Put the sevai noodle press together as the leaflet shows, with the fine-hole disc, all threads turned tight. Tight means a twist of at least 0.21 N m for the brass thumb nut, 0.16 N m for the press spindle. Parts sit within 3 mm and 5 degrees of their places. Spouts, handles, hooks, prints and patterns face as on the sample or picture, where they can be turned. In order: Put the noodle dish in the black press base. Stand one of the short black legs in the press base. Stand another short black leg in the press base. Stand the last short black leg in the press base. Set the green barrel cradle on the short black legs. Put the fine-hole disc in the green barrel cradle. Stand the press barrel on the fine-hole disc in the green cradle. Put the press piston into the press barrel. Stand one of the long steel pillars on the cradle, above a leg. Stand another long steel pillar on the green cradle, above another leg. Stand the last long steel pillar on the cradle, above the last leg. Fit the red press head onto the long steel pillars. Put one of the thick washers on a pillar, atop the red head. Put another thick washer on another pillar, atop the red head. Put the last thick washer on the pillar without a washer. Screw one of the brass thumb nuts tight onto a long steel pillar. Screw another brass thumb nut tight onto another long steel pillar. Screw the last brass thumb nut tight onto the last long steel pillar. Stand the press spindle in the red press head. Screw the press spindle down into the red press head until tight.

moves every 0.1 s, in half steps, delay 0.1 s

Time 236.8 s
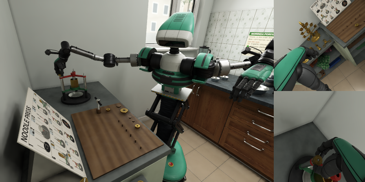C523 R363577485500600501413499549026t514526625i524568626m506567625r490541558l478540552e447556529 L612556375501600500590499543096t515512623i521394624m504394625r487393622l472396602e681532447

R501498502499384498500t500497500m500504500
R501498502499384498500m500502500
R501498502497384499500r500500502l501500502e512478547
R498498501497384499500t501499500r500499504l501500503
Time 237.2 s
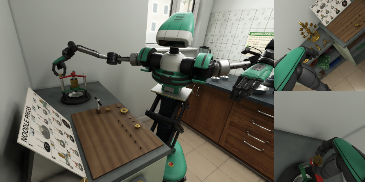C523 R364578486501600502403501474032t514524625i524570626m506570625r490541558l478540552e450553543 L612556375501600500590499543096t515512623i521394624m504394625r487393622l472396602e681532447

R496496502498388501500t501506500i500495500m500496500r500499508l500500507
R498498501498400501500i500494500m500495500
R498500501498412501500
R500500500498434501500t500503499i499498499m500500499
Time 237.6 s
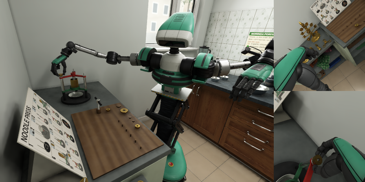C523 R363577486500600501445501416024t515528625i524567626m506566625r490540566l478539559e447553534 L612556375501600500590499543096t515512623i521394624m504394625r487393622l472396602e681532447

R504500498500466500500t501508498i499494498m500498499r500500498l501500498
Rt501512497i499494498m500497499r500500497
Rt501512497i499493498m500496499l501500497
R500498500r500500497l501500497
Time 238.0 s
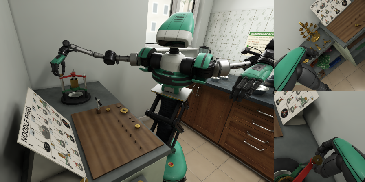C523 R363578486500600501465501406023t515529624i524567625m506566625r490540564l479539558e446551528 L612556375501600500590499543096t515512623i521394624m504394625r487393622l472396602e681532447

Rt501510497r500500497
Rr500500497l500500498
R500498500500506500500t501510497m500497499r500500497l500500498
R501498502500534500500
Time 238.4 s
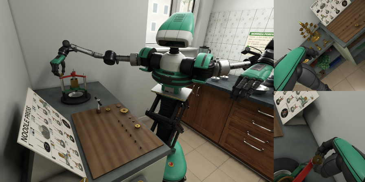C523 R363578486501600501464501407022t515529624i523566625m506566625r491540560l479540555e446551529 L612556375501600500590499543096t515512623i521394624m504394625r487393622l472396602e681532447

R501498502500566500500r500501497l500501498
R503498501500590500500
R502498499498604501500t502511497i499493498m500496499r499501498l500501498
R501498497498612501500
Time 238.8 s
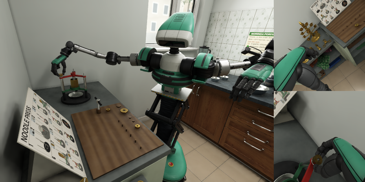C523 R363577486501600502426501433022t514529624i524566625m506565625r491541557l479541552e450553543 L612556375501600500590499543096t515512623i521394624m504394625r487393622l472396602e681532447

R501500497498614501500
R501498497500616500500t503511497r500502499l500501499
R499498498500618500500e481510425
R499498498499618498500
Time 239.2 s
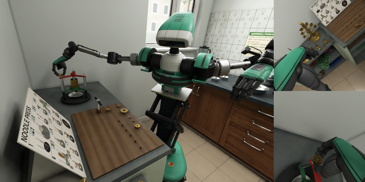C523 R363577486500600501400500504022t514529624i524566625m506565625r490542556l478542551e448555537 L612556375501600500590499543096t515512623i521394624m504394625r487393622l472396602e681532447

R499498498500616500500
R501498497500592500500t502506499i500497500m500499500
R501498497502548499500t500501500i500501500m500501500
R500498500501490497500t501500500i500501500m500501500
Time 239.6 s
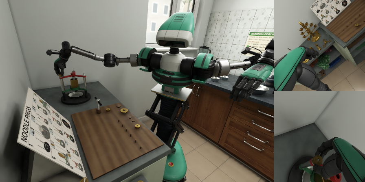C523 R363577486499600500426499567023t513528624i524566625m506565625r490543556l478542551e446555519 L612556375501600500590499543096t515512623i521394624m504394625r487393622l472396602e681532447

R501500502501438497500t501499500i500502500m500502500
R501500502500402500500t501498500i500502500m500502500
R501500502500388500500t500498500i500503500m500502500
R503498501499384498500i500501500m500502500
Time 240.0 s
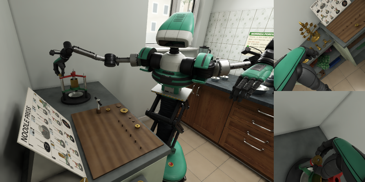C523 R363577486500600502404499529028t514525624i524568625m506568625r490543556l478542551e448556535 L612556375501600500590499543096t515512623i521394624m504394625r487393622l472396602e681532447

R503498501499384498500
R500498500497382499500t500499500r500498502l500499502
R498498501497382499500t501499500i500501500m500501500r500499504l500498504e502492504
R496498502496390500500t501505500i500495500m500496500r500498510l501497508
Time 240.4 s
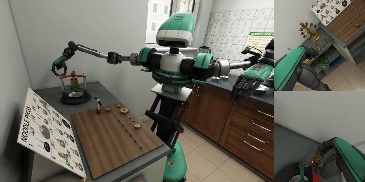C523 R364577486501600502413502452030t514524624i524569625m506569625r490541557l478541552e450553543 L612556375501600500590499543096t515512623i521394624m504394625r487393622l472396602e681532447

R496498502496404500500t501505500
R498500501498414501500m500496500
R501500497500440500500t501502499i499499499m500500499r500500501
Rt501508498i499496499m500498499r500500498l500501498
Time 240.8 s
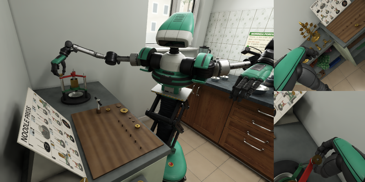C523 R363577486501600500459501409024t515528624i524567626m506566625r490540566l479538559e446551529 L612556375501600500590499543096t515512623i521394624m504394625r487393622l472396602e681532447

R503500501500520500500t501513496i499494498m500497498r500500497l501500497
R502498504501558502500t501516495i499493498m500495498r500500497l501500497
R503498501500584500500r500500497l501501497
R502498499500600500500t503515496i499490498m500493498r500500497l501500498
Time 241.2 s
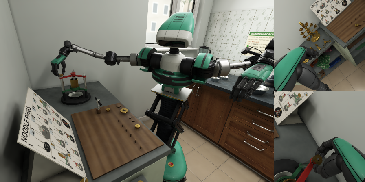C523 R363578486500600501443501418021t514530623i524567625m506565624r490540563l479539556e449554539 L612556375501600500590499543096t515512623i521394624m504394625r487393622l472396602e681532447

R503498497500610500500t503515496r500500497l500500498
R501498497500616500500r500500497l500500498
R501500497498616501500t504514496i499492497m500494498
R499500498498616501500t504512497i499493498m500495499r500501498l500501498e485514439
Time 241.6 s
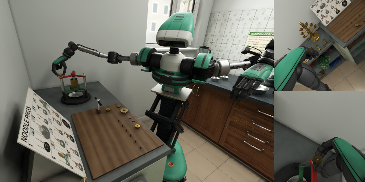C523 R363577486500600501402501479021t513530624i524566625m506565624r491540559l479539553e449554541 L612556375501600500590499543096t515512623i521394624m504394625r487393622l472396602e681532447

R499500498500618500500t504511497i499494498m500496499
R498498496499618498500r499501498l500501499
R498498496501604497500t502508498i499496499m500498499r500500499
R501498497502562499500t501502500i500499500m500499500r500500501
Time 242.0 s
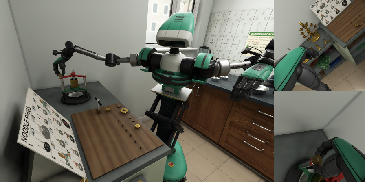C523 R364577486500600500416500554022t513529624i524566625m506564625r490541557l479540552e446556522 L612556375501600500590499543096t515512623i521394624m504394625r487393622l472396602e681532447

R501498497502510499500t501500500i500501500m500501500l500499501
R500500500500452500500t501499500i500502500m500501500r500500501
R501500502499410498500t501499500i500503500m500502500e507500597
R501500502500390500500t501498500i500503500m500502500
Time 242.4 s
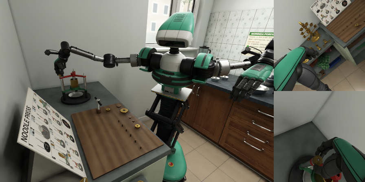C523 R363577485500600501414499551026t513527624i524567625m506567625r490541558l478540552e447556528 L612556375501600500590499543096t515512623i521394624m504394625r487393622l472396602e681532447

R501500502500384500500i500502500m500502500
R501500502500384500500
R501498502499384498500t500499500r500500501l501500501
R500498500499384498500m500501500r500500504l500500502
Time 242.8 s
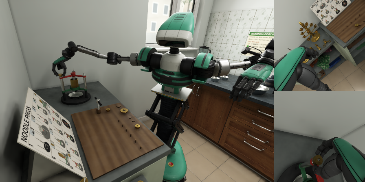C523 R363578486500600502403501476029t514525624i524570625m506569625r491540558l478540552e450553543 L612556375501600500590499543096t515512623i521394624m504394625r487393622l472396602e681532447

R498498501497388499500t501504500i499497500m500496500r500500507l500499507
R496498502496398500500i499496500
R496498502498410501500i500496500m500496500
R499500498498430501500i500499500m500499500
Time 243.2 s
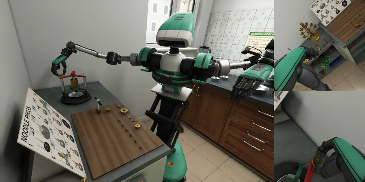C523 R363577486501600501444501417025t515528624i524568625m506566625r491540565l478538559e447553534 L612556375501600500590499543096t515512623i521394624m504394625r487393622l472396602e681532447

Rt501510497i499495498m500497498r499500499l501501498
R503498501500506500500t502518495i499492498m500494497r500500497
R501498502503548501500r500500497l501501497
R503498501503576501500t502514496m500494498r500500497e519514590
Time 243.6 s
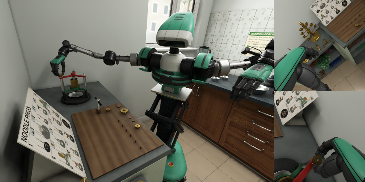C523 R363578486501600500458501409022t514529624i524567625m506565624r490540564l479539558e447553533 L612556375501600500590499543096t515512623i521394624m504394625r487393622l472396602e681532447

R504498498500596500500t502510497i499494498m500496499r500500497l500500498
R503500497498608501500r500500497l500500498
R503500497498614501500t502511497i498493498m500495498r500500497l500500498
R501498497500616500500t503513496m500494498r500500497l500501498
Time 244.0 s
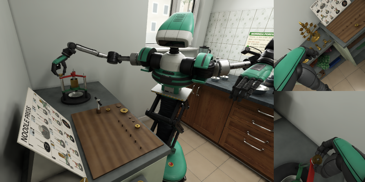C523 R363578486500600501416501446022t513530624i524567625m506565625r490540561l479540555e450553544 L612555375501600500590499543096t515512623i521394624m504394625r487393622l472396602e681532447

R501500497499616498500t504513496l500501498
R498498496500618500500r500501498l500501498
R498498496500618500500t504514496l500501498
R498498496502612499500t503512497i500495499m500496499
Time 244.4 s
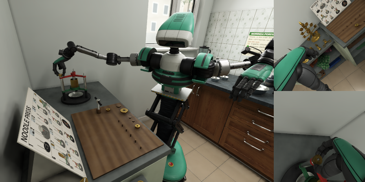C523 R363578486500600500405500531022t513529624i523566625m506564624r490541557l478541552e447556529 L612556375501600500590499543096t515512623i521394624m504394625r487393622l472396602e681532447

R501498497502576499500t502505499i500499500m500499500l500500501
R501498497502528499500t501500500i500501500m500501500r500499501
R500500500502466499500t501499500i500502500m500501500e501500539
R499500503502420499500t501498500i500502500m500502500
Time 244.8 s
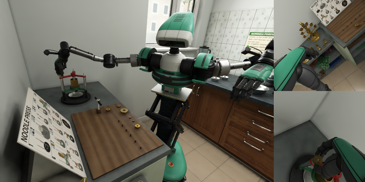C523 R364577485500600501425499566024t512528624i524567625m506566625r491541558l478541552e446556521 L612556375501600500590499543096t515512623i521394624m504394625r487393622l472396602e681532447

R501500502500394500500t501498500i500503500
R501498502499386498500i500501500
R501498502499384498500i500499500
R501496502500382500500m500501500
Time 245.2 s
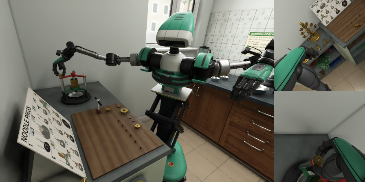C523 R363578485500600501401500511028t513526624i524570625m506568625r491540558l478541553e448555537 L612556375501600500590499543096t515512623i521394624m504394625r487393622l472396602e681532447

R499498503498384501500t500499500r500500502l500500501
R498496501497386499500t502501500r499500508l501498507
R496498502497396499500t502504500i500496500
R497500499498406501500r500500505
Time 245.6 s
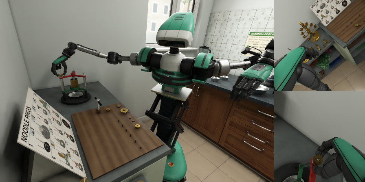C523 R364577486501600502428502430028t514526624i524568625m506569625r490540563l479540557e449554539 L612556375501600500590499543096t515512623i521394624m504394625r487393622l472396602e681532447

R498502501498422501500t500499500i500501500
R502500499500452500500t500509498i499496499m500495499r500500499l500500499
Rt501520494i499491497m500490497r500500497l500500497
Rt502521493i499490497l501500497
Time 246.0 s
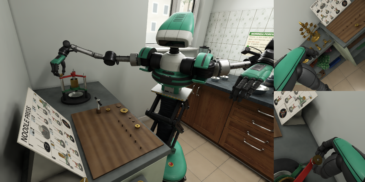C523 R364578486501600501465501406023t515528624i523566625m506567625r490540565l479539559e446551527 L612556375501600500590499543096t515512623i521394624m504394625r487393622l472396602e681532447

R500498500500502500500m499491496r500500497
Ri499490498m499490497r500500497l501501498
Rt501518495i499491498l500500498
Rt501517495i499492498m500492497r500500497l500500498
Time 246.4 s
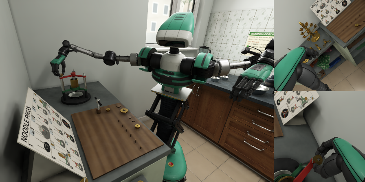C523 R364578486501600501465501406021t516529623i524565625m506566625r490540561l479540555e446551527 L612556375501600500590499543096t515512623i521394624m504394625r487393622l472396602e681532447

R498498501500522500500t501516495i499493498m500493497l500500498
R498500501500554500500t501514496i499495499m500494498r500501497l500501498e515518574
R501498502501582502500t501513497l500501498
R502500499500600500500m500495499
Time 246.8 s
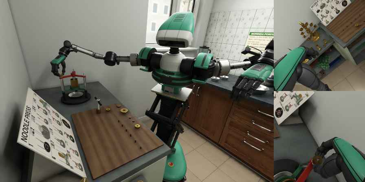C523 R363578486501600501444501417022t516529624i524565625m506566625r490540558l479540553e448554538 L612556375501600500590499543096t515512623i521394624m504394625r487393622l472396602e681532447

R502500499500610500500t500511497r500501499l500501499
R501500497500614500500t500510497i499495498l500501499
R501500497500616500500t501509498i499496499m499495498r499501499
R499500498498616501500t501508498r499501499
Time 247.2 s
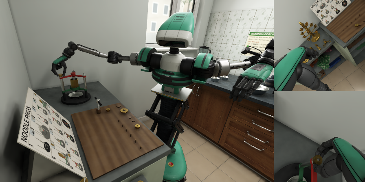C523 R363577486501600501403501476022t515529624i524565625m507566625r490541557l478541551e449554541 L612556375501600500590499543096t515512623i521394624m504394625r487393622l472396602e681532447

R500500500498618501500t501509498i499497499
R500500500500618500500r500501499
R499500498502606499500t501507498m500497499
R502500499502566499500t500502500i500499500m500499500
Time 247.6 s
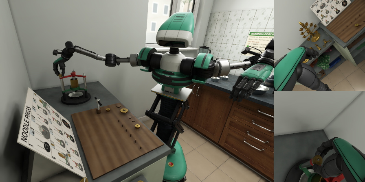C523 R363577485500600500415500553023t515528624i524565625m506566625r490542556l478541551e446556522 L612556375501600500590499543096t515512623i521394624m504394625r487393622l472396602e681532447

R502500499502516499500t501500500i500501500m500501500r500499500
R501500502501456497500t501499500i500502500m500501500
R502500504499414498500t500498500i500502500m500502500e506502595
R502500504500390500500t500497500i500503500m500502500
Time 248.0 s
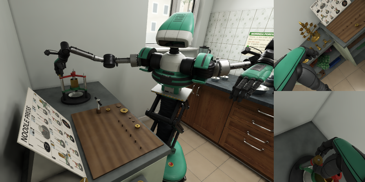C523 R363578485500600501415500553026t515527624i524567625m506568625r490542556l478541551e447556527 L612556375501600500590499543096t515512623i521394624m504394625r487393622l472396602e681532447

R502500504500384500500
R503498501499382498500t500498500r500500502l500499501
R500498500497382499500m500501500r500499504l501498503
R500498500497382499500i500501500r500501505l501498505
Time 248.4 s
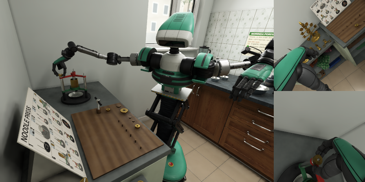C523 R364578486501600502403501478031t515524624i524569625m506569625r490541557l478541552e450554543 L612556375501600500590499543096t515512623i521394624m504394625r487393622l472396602e681532447

R498498501498386501500t500504500i500498500m501497500r500499508l501499507
R496496502496398502500t500505500i500496500m501495500
R496498502498410501500t500505500m500495500l500500503
R499500498498428501500i500499500m500501500
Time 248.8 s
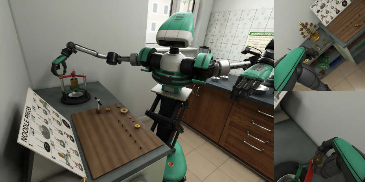C523 R363578486500600501437501422027t515527624i524568625m507568625r490540565l479539559e448554538 L612556375501600500590499543096t515512623i521394624m504394625r487393622l472396602e681532447

R503500497500460500500t500506499i499498500m500498499
R502500499500500500500t501513497i499495499m500495498r500500497l500500498
R499500503502544499500t502517495i499494498m499492497l501500497e513516560
R501500502500574500500t502511497i500496499m500495499r500500497
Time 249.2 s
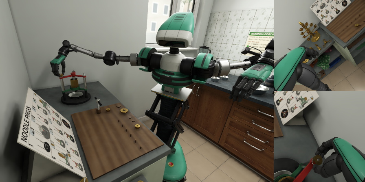C523 R363578486501600501460501409023t514528625i523566625m506566625r490540564l479539558e447553532 L612556375501600500590499543096t515512623i521394624m504394625r487393622l472396602e681532447

R502500499500596500500t501509497i500497499m500497499r500500497l501501497
R503500497500608500500i499496499r500500497
R501500497500614500500t501510497m500495498r500500497l500500498
R501500497500616500500t502511497i499495499r500500497l500500498
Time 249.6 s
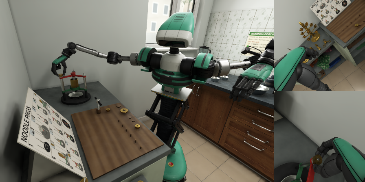C523 R363578486501600501412501453023t514529624i524566625m506566625r490540561l479540555e450553544 L612555375501600500590499543096t515512623i521394624m504394625r487393622l472396602e681532447

R499500498500616500500t502512497l500500498
R499500498500616500500t502513497m499494498r500501498l500501498
R499500498500618500500t502514496i499494498m499493498l500501498
R499500498500614500500t502512497i499495499m500495499
